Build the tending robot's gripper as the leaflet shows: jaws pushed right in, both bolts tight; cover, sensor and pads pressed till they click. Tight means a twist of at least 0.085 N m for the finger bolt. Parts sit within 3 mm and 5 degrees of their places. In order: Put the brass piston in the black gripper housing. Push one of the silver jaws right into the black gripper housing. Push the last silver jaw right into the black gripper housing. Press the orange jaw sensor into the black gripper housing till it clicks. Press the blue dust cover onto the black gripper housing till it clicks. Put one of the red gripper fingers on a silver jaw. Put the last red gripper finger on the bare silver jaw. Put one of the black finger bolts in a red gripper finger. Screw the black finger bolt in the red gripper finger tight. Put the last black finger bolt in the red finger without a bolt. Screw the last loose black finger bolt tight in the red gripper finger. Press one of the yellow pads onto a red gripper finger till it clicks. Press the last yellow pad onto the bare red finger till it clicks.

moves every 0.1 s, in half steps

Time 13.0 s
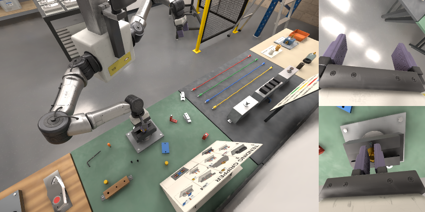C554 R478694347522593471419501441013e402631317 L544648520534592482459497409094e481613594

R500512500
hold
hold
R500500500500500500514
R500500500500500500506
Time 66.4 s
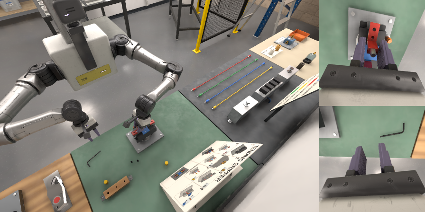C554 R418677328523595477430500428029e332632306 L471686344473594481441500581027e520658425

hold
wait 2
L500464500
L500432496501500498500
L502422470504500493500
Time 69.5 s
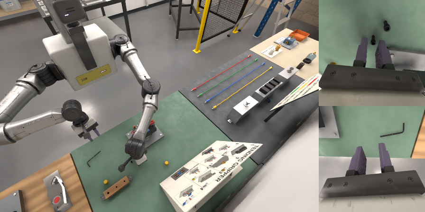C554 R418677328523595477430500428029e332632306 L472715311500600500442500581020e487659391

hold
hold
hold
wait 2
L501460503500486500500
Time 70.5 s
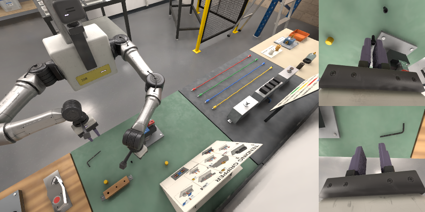C554 R418677328523594477430500428029e332632306 L473697313500600500424501565009e493651393

L516406547502448501500
L520416560502444501500
L524426571502440501500
L527444582502438501500
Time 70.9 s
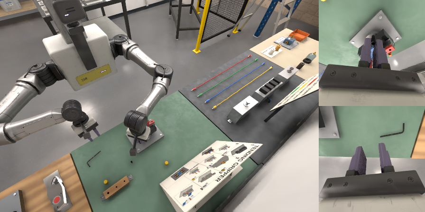C554 R418677328523595477430500428029e332632306 L477677327500600500403500525009e504643401

L530454590502434501500
L532466594502432501500e565480575
L532472594500432500500e561470582
L533484596502432501500e557480584
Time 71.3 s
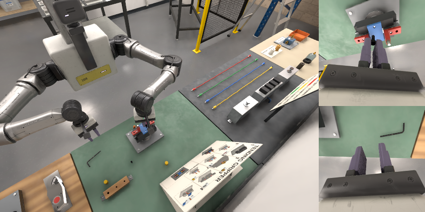C554 R418677328523595477430500428029e332632306 L483670346501600499402500478009e517639417

L530498593502432501500e549496580
L525530577502440501500e537518571
L517560554502454501500e525534551
L508570527502472501500e515536532
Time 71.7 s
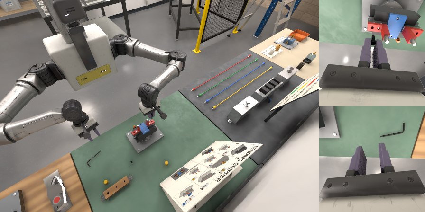C554 R418677328523595477430500428029e332632306 L488677360500600500418500443009e525641431

L503558508
L500534500
L500512500
hold
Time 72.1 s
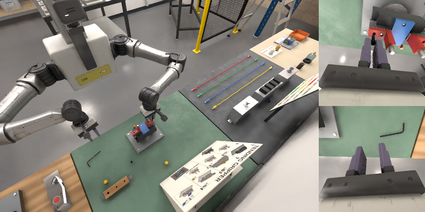C554 R418677328523595477430500428029e332632306 L488683360500600500419500441009e525645433

hold
L498506499
L496514498
L496518498
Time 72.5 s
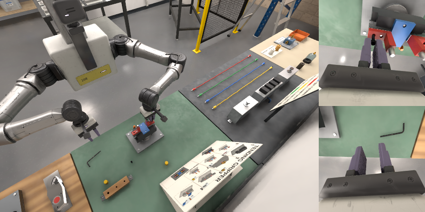C554 R418677328523595477430500428029e332632306 L487685360500600500419500441009e525646432

L498516499
L500510500
hold
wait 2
L500504500
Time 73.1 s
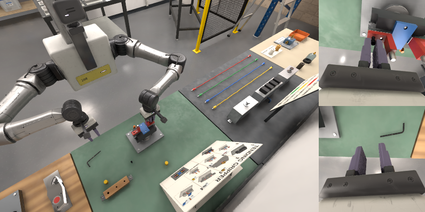C554 R418677328523595477430500428029e332632306 L487687360500600500419500441009e525647432

L500510500
L500512500
L498512499
hold
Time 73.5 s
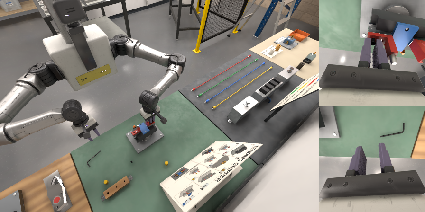C554 R418677328523595477430500428029e332632306 L487689360500600500419500441009e525648432

L500504500
hold
hold
L505502503499548502500
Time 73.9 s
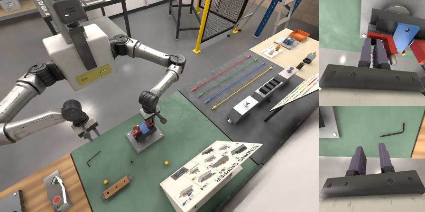C554 R418677328523595477430500428029e332632306 L487689360500600500418500443009e525648432

L510502503499598502500
L512502502500624500500
L513502500500624500500
L513502496500624500500
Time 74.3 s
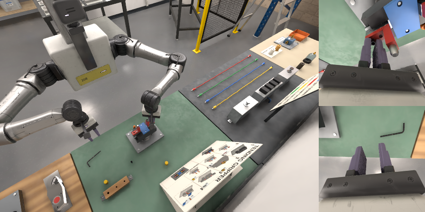C554 R418677328523595477430500428029e332632306 L490689361500600500403500523009e525648434

L513502493500626500500
L511502492500626500500e498488495
L508500489500624500500
L506500488500624500500
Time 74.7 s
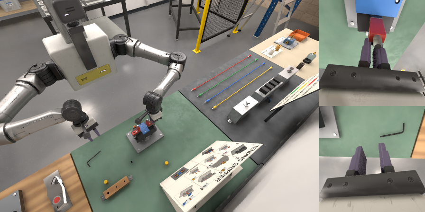C554 R418677328523594477430500428029e332632306 L492689359500600500456500590009e525646434

L503502486500624500500
L500500487498624499500
L498500487498624499500
L495500488500624500500
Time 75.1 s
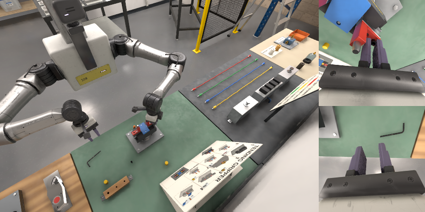C554 R418677328523595477430500428029e332632306 L492689357500600500531500595009e525645432

L494502490500616500514
L495502493500582500504
hold
L504500502500466500500
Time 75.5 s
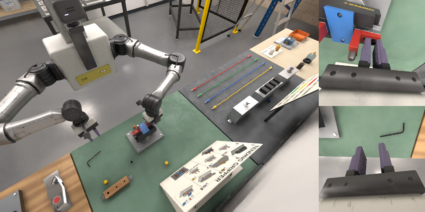C554 R418677328523595477430500428029e332632306 L491690355500600500577500564011e524645430

L505500507500410500500
L505500512500382500500e504498509
L504500513500378500500
L502500513500376500500
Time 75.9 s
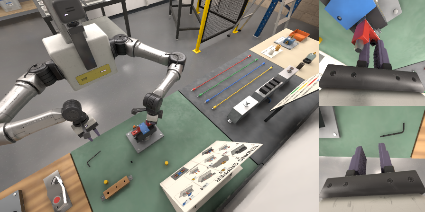C554 R418677328523595477430500428029e332632306 L492689358500600500507500600013e525645432

L500500513500376500500
L496500512500376500500
L494500511500376500500
L491500509500376500500
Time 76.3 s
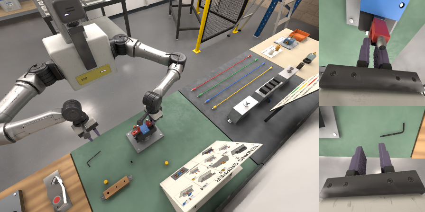C554 R418677328523595477430500428029e332632306 L491690360500600500427500569013e525647434

L489500508500376500500e500502500
L488500505500376500500e499500497
L487500502500376500500e499500497
L487498500500376500500
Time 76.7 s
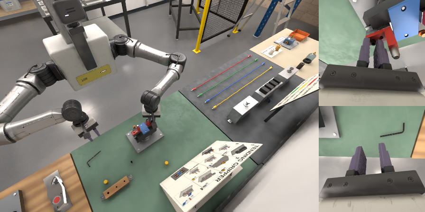C554 R418677328523595477430500428029e332632306 L489689361500600500401500488013e525647434

L487500495500382500487
L491500495500418500500
hold
L505500503500534500500
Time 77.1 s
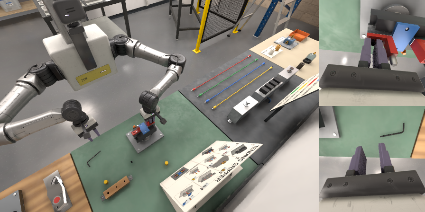C554 R418677328523595477430500428029e332632306 L487689360500600500416500446009e525648433

L509500505500590500500
L513500505500618500500
L513500500500624500500
L513500498500624500500
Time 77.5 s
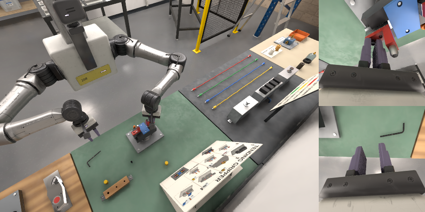C554 R418677328523595477430500428029e332632306 L490690361500600500403500524008e526648434

L512500495500624500500
L511500492500624500500
L510500489500624500500e497488492
L506500488500624500500
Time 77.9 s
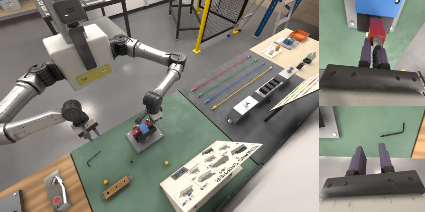C554 R418677328523595477430500428029e332632306 L492690359500600500456499590008e525646434

L505500487498624499500
L500500487498624499500
L498500486500624500500
L496500487500624500500
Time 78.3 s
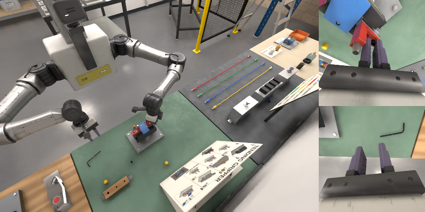C554 R418677328523595477430500428029e332632306 L492690357500600501541499591008e525645432

L493500487500618500514
L496500491498582499505
L497500494498542499500
L499500497500514500500
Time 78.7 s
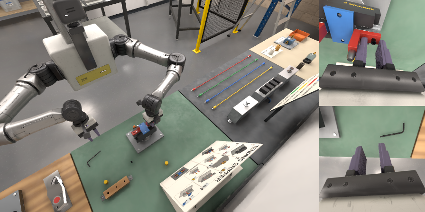C554 R418677328523595477430500428029e332632306 L491690355500600500580500560022e524645430

L499500502500504500500
hold
hold
hold
hold
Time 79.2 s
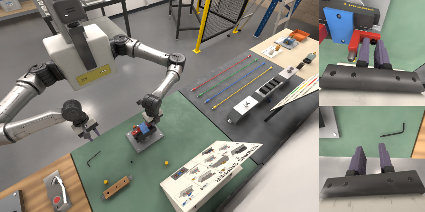C554 R418677328523595477430500428029e332632306 L491690355500600500580500560013e524645430

L503500504500452500500
L507500508500402500500e504500509
L508500511500378500500e504498509
L505500512500376500500e504500509
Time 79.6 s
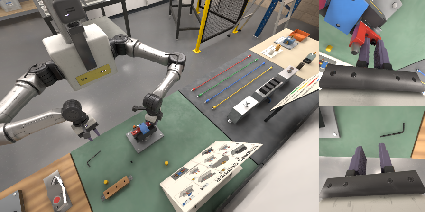C554 R418677328523595477430500428029e332632306 L492690357500600500528500596013e525645431

L501500512500376500500e505504512
L498500512500376500500e505504512
L495500513500376500500
L494500512500376500500
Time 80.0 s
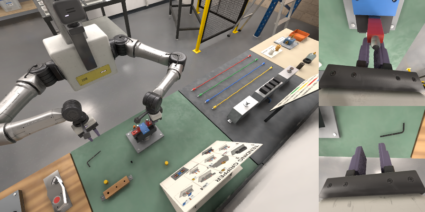C554 R418677328523595477430500428029e332632306 L492690359500600500453500588013e525646433

L493500510500376500500
L490500506500376500500
L487500504500376500500
L486500502500378500500
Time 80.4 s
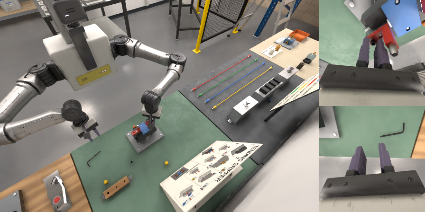C554 R418677328523595477430500428029e332632306 L489690361500600500401500510013e525647434

L487500500500376500500
L488500496500382500487e496500491
L492500498500418500500
hold
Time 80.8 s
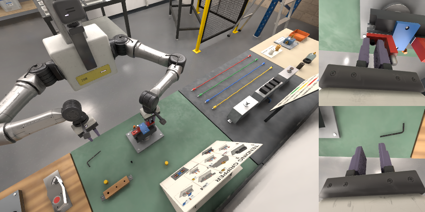C554 R418677328523594477430500428029e332632306 L487689360500600500417500445013e525648433

L504500502500534500500
L510500503500590500500
L512500502500618500500
L514500498500622500500
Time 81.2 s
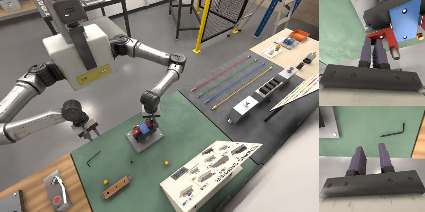C554 R418677328523595477430500428029e332632306 L489690361500600500400500502008e525648434

L513500496498624499500
L513500493498624499500
L511500492500624500500
L510500489500624500500
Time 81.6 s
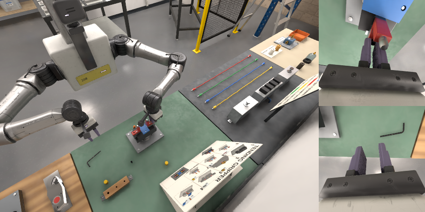C554 R418677328523595477430500428029e332632306 L491690360500600501438499578008e525647434

L506500488498624499500e497488492
L505500487498624499500
L500500487500624500500
L498500486500624500500
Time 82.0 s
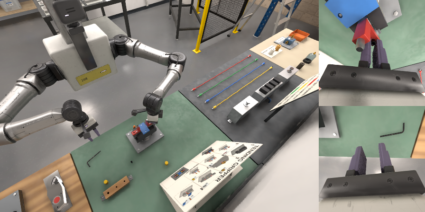C554 R418677328523595477430500428029e332632306 L492690357500600500520500598008e525645432

L495500488500624500500
L494500490500618500514
L495500493500582500505
hold
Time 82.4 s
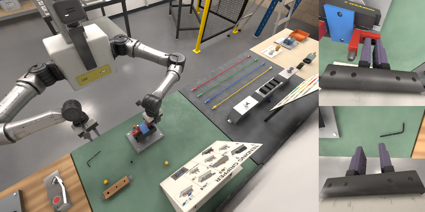C554 R418677328523595477430500428029e332632306 L491690355500600500578500563010e524645430

L504500502500466500500
L507500508500410500500
L507500513500382500500
L504500513500376500500e505500512
